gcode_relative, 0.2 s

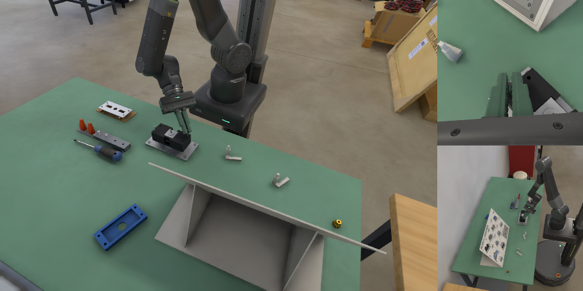R 371 1 88, 43 65 -63, 83 -56 0, 4. Base. Camera 852 330 612, -64 -28 -71, -46 88 7

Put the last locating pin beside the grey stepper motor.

G91 G1 X-0.5 Y0.2 Z-3.5 A0.0 B0.0 C0.0 S0.0
